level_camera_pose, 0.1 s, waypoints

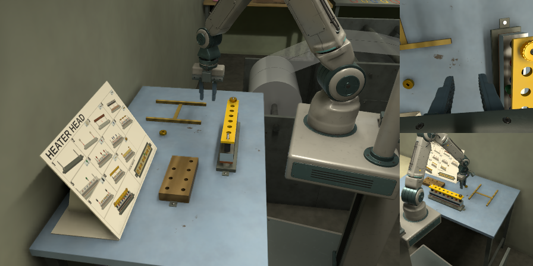R 26 556 1125, -1 100 0, 98 1 -18, 34. Base. Camera 702, 0 54 84, 100 1 0
R507639531499600500598501482034 B500500500

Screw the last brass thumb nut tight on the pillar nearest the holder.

R501641530498600499596502527034
